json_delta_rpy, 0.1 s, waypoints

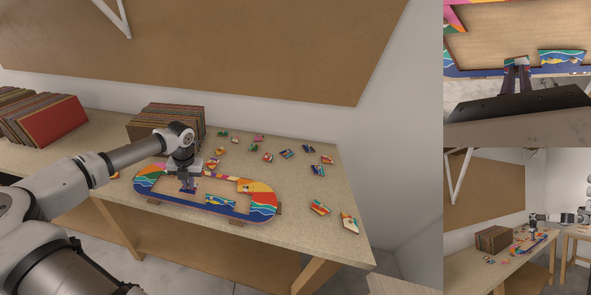R 659 215 81, 1 0 -100, 10 -99 0, 10. Base. Head 11 39. Camera 254 16 606, 77 15 -63, 19 -98 0

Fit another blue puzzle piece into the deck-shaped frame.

{"arm": {"position": {"x": 2.8, "y": 19.4, "z": -25.3}, "rotation": {"roll": 0.3, "pitch": 0.3, "yaw": -0.7}, "grip": 0.00}}
